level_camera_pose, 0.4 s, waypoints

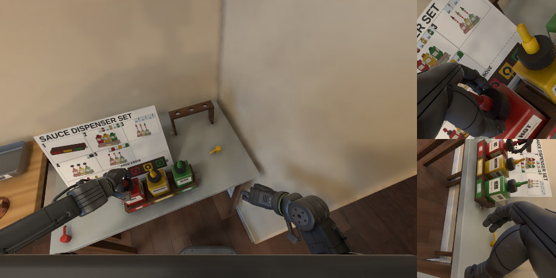R 162 617 189, 11 91 40, -96 0 26, 62, tips 12 2 104, 20 77 105, 5 76 105, -8 34 55, -18 33 50. L -294 620 234, 0 100 0, 11 0 -99, 44, tips 13 -11 105, 20 -68 105, 6 -67 106, -9 -34 55, -18 -33 50. Base. Head 0 55. Camera 769, 0 82 57, 100 0 0
R540654297511591540404500526062t500500500i500500500m500500500r500500500l500500500 L427655309500600500511500401044t500500500i500500500m500500500r500500500l500500500 B500500500 E500500

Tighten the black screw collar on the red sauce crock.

L427655308500600499458499409027t501481497i499509499m500510498r500500498l500499498
